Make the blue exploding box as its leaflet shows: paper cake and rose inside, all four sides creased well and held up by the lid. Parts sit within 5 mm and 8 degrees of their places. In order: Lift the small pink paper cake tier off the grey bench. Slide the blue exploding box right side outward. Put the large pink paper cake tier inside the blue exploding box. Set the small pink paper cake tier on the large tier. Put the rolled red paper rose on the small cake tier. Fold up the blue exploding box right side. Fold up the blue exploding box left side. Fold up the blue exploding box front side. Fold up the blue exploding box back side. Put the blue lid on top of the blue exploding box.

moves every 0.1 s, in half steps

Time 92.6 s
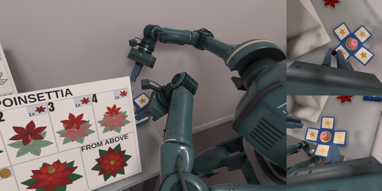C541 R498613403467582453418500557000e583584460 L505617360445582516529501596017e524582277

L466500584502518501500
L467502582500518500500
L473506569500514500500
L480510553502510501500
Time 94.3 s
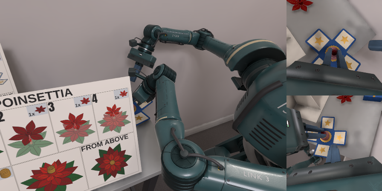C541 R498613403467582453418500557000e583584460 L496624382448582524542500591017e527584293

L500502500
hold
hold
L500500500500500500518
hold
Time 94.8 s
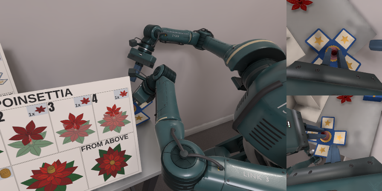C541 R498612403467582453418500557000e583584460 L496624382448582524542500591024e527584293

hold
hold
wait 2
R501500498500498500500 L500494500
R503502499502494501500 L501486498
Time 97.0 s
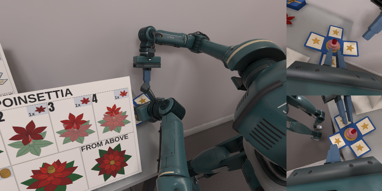C541 R515617399508587450407488466000e577588457 L503623374454562564581500559013e526590263

R521508497503466503500
R523510497503470503500
R524514496504478502500
R524520496502486501500
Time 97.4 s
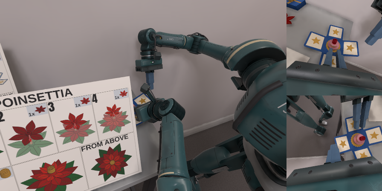C541 R520619398516588455417487446000e576589456 L503623374454562564581500559013e526590263

R520520496502492501500
R514514498
R508508497
R503504499
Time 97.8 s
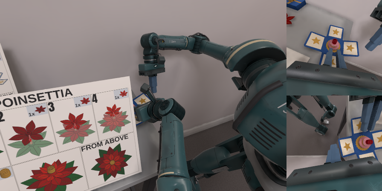C541 R523622397517588457419487443000e578589457 L503623374454562564581500559013e526590263

hold
hold
L494512504
L490526507
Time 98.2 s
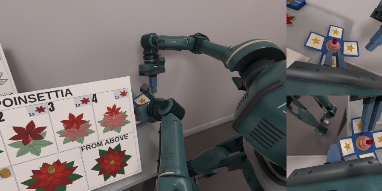C541 R523623397517588457419488443000e578589457 L503624374454562564581500559013e526591264

L490534507
L492534507
L496526505
L499516502
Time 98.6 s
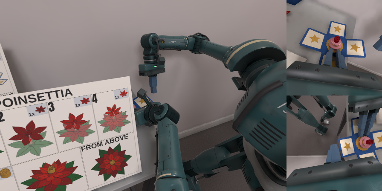C541 R523623398517588457419488443000e578589457 L501631376454562564581500559013e527595265

L501508498
L501508498
hold
hold
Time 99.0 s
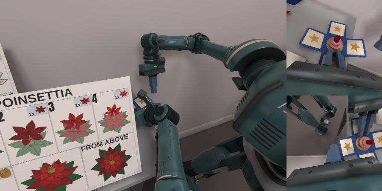C541 R523622397517588457419487443000e578589457 L501631376453561564581500559013e527595265

R498510499
R496520500
R494522499
R495522498
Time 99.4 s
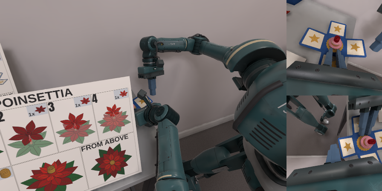C541 R522626397517588456419487443000e578590457 L501631376453561564581500559013e527596265

R496524498
R498526499
R495516498
R490506493
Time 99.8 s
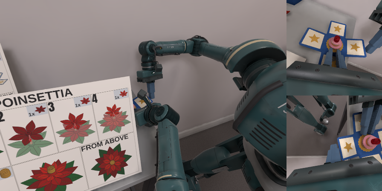C541 R521630397517588456419487443000e578591456 L501631376453561564581500559013e527596265

R492496494
R493490497
R491482496497498501500
R489480495
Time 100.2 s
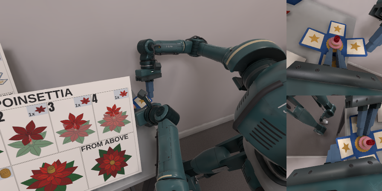C541 R520628395517588456420487442000e576592455 L501631376453561564581500559013e527596265

R484478491499500502500
R480476486
R477478483499500502500
R473482481498500504500
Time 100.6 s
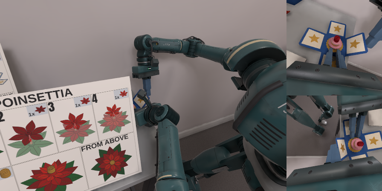C541 R516622392516588455420485442000e571592453 L501631376453561564581500559013e527596265

R473486481498500505500
R472488480495500506500
R473494483494502508500
R474498484494500508500
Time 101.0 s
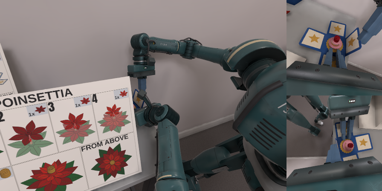C541 R510620388511587452420479443000e567594450 L501631376453561564581500559013e527596265

R474502484495500506500
R475506482496500505500
R479510484498500504500e486502492
R480512486498500504500
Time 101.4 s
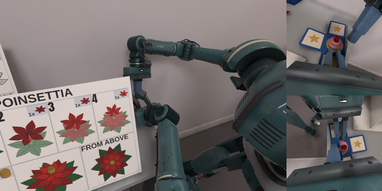C541 R505622385509586450421475443000e563595448 L501631376453561564581500559013e527596265

R484510491
R492508494
R495504498
hold
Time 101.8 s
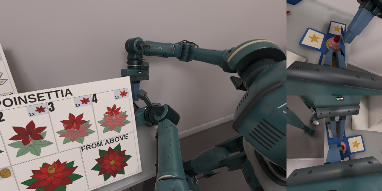C541 R503623384508586450421474444000e562596447 L501631376453561564581500559013e527596265

hold
hold
hold
hold
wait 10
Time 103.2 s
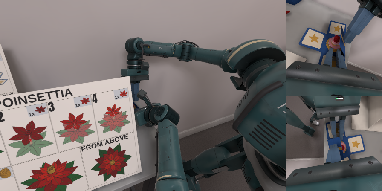C541 R503623384508586450421474444000e562596447 L501631376453561564581500559013e527596265

hold
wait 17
R505498504
R510496507
R518492513
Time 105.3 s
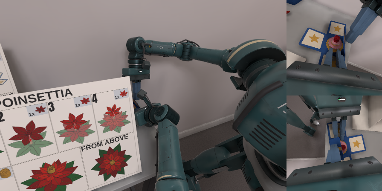C541 R504622384508586450421474444000e563595448 L501631376453561564581500559013e527596265

R527488519
R531484523
R531478523
R522470519
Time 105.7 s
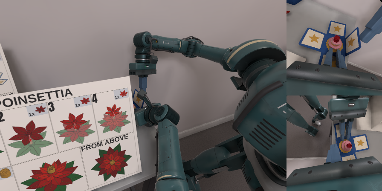C541 R511618389508586450421474444000e569592452 L501631376453561564581500559013e527596265

R505466509503500499500
R476468496508500497500
R448478485514500498500
R425490477519502498500
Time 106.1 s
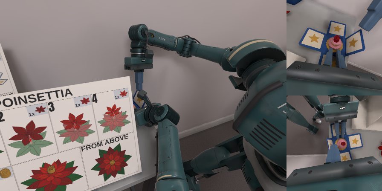C541 R504612388509590456421479442000e562591449 L501631376453561564581500559013e527596265

R414498472523502497500
R408502469526502496500e408460427
R403504467530502496500e412434423
R409504467533502495500e421430413
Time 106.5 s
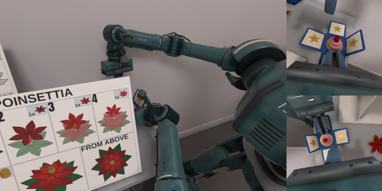C541 R484612380512596475420495440000e542583433 L501631376453561564581500559013e527595265

R417502464535500496500e429438400
R431506460532500497500e443452395
R446510454527502499500e454468398
R470522449520502500500e469492418
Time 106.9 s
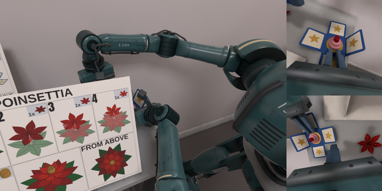C541 R471614371515599496420510441000e529572410 L501631376453561564581500559013e527595265

R490534449513500501500
R500544462504500500500
R503544479
R502534490
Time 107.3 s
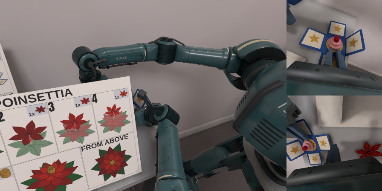C541 R472622364516599500420513442000e527575402 L501631376453561564581500559013e527595265

R502524496
hold
hold
hold
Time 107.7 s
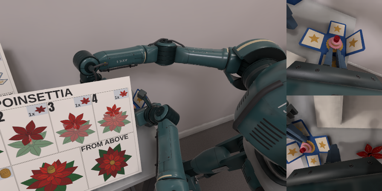C541 R472624363515599500419512442000e527577402 L501631376453561564581500559013e527595265

R504512502
R508522501
R508526501
R505524502
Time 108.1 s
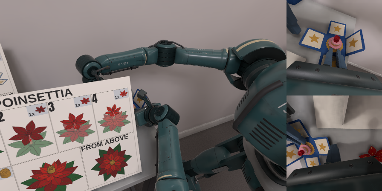C541 R473629364515599500419512442000e528579404 L501631376453561564581500559013e527595265

R505526502
R504526502
R505516504
R508506506
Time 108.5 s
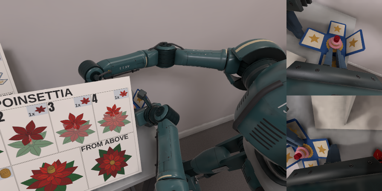C541 R474633364515599500419512442000e529581406 L501631376453561564581500559013e527595265

R508496506
R505490504
R506484505501500498500
R510480507
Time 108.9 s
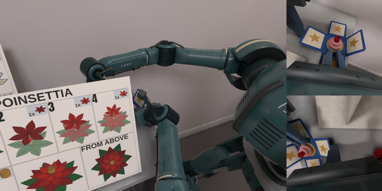C541 R476630365515599500419512442000e529580408 L501631376453561564581500559013e527595265

R513476510501500498500
R518474515502500496500
R523476517
R525480518503500497500e511484529
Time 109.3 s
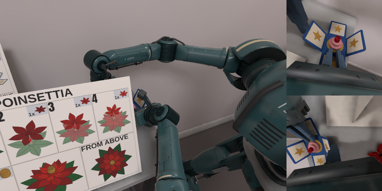C541 R480624369517599501420514442000e530578412 L501631376453561564581500559013e527595265

R527484519e507480527
R528486520502500495500e508476526
R528492521505500489500e504472515
R526498521508500486500e500474504
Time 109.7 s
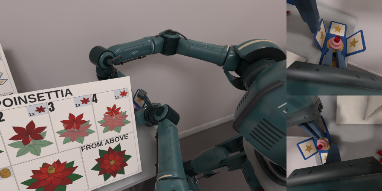C541 R486622373522597505421521443000e532573418 L501631376453561564581500559013e527595265

R525502518510500487500e499482502
R523506517508500488500e502490505
R521510516507500490500e503494508
R519512515506500492500e502494505 Le500500500
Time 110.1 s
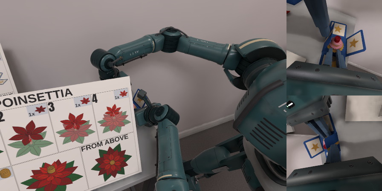C541 R491623377530595511423530444000e533570419 L501631376453561564581500559013e527595265

R515510511505500494500e503492503
R510508507502500495500e500490500
Re500494500
hold
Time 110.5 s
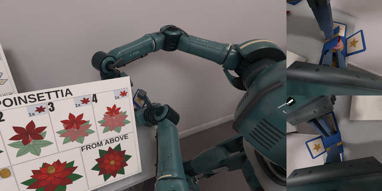C541 R493624378532594512424534445000e533569419 L501631376453561564581500559013e527595265

hold
hold
hold
hold
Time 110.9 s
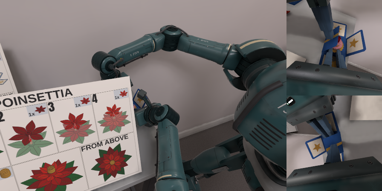C541 R493625378532594512424534445000e533569419 L501631376453561564581500559013e527595265

hold
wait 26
R495500498
R490498493
R482494487e487490474
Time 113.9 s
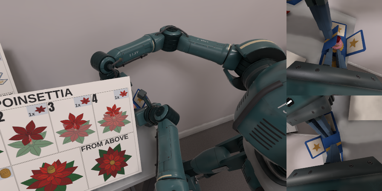C541 R492624377533594512424534445000e532569418 L501631376453561564581500559013e527595265

R473488483e485480465
R468482479e484478458
R467478476e487488457
R472478480 L501502498
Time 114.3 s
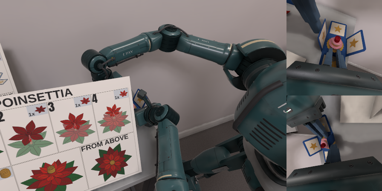C541 R486621372533594512424534445000e529565409 L501631376453561564581500559013e527595265

R477480487 L502492496
R489478499499500502500 L502470496
R500474509497500503528 L502450495e491466496
R509474528488500503500 L503434493e489456495
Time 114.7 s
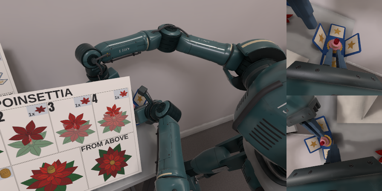C541 R483616372532594511423532444002e529563407 L502625375454562564581500559013e526591264

R512478545480500506500 L505426494498500499517e489452495
R516488562472500509500 L509434489494500495500e490448498
R519496570467500509500 L513448482486498492500
R521500569465500510500 L516472474480498486500
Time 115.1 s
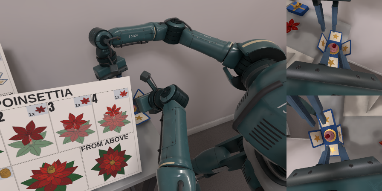C541 R486612384526596492422516439028e537564426 L504611372455566560581500559030e524580263

R524500564465500510500 L521492468475500482500
R533500544465500510500 L526502463471500478500
R542500519465500510500 L526506463471500478500
R551498499465500508500 L526510463472500480500
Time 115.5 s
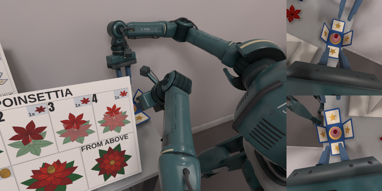C541 R493612394518592466422493438028e551569444 L509611364467583545581500559030e523573264

R556498488467500509500 L523514464473500481500
R557498482467500509500 L520524472482500487500
R558500483468500507500 L517534477488500492500
R552506491475500506500 L515542482494500495500
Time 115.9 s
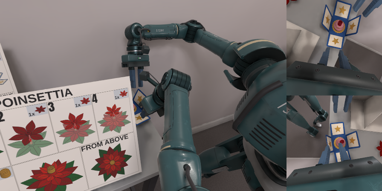C541 R505612391512582445423472443028e567573454 L514616358476592532581500559030e523572265

R542512499482500505500 L510542487
R529514504490500502500 L507534490
R517512506496500500500 L502522495
R507508503
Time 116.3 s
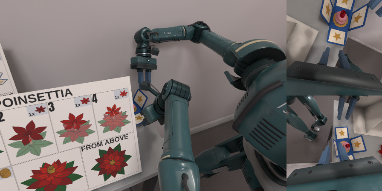C541 R512614392509578438424465445028e575575458 L515623356477592532581500559030e523576263

L500504500
L500500500
hold
R500500500500500500497
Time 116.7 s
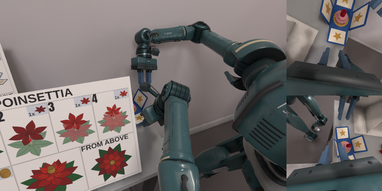C541 R512615392510578438424465445028e575575458 L515623356477592532581500559030e523576263

R496508498
R493518497499500502497
R487530494498500504500e493504497 L500500500
R486536492e489506495
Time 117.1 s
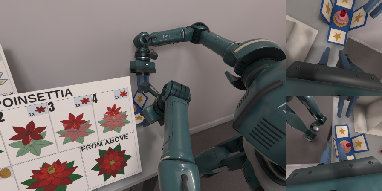C541 R510619391508577437424464446022e574575458 L515623356477592532581500559030e523576263

R488532492e489506495
R492524494e491506496
Re496504498
hold
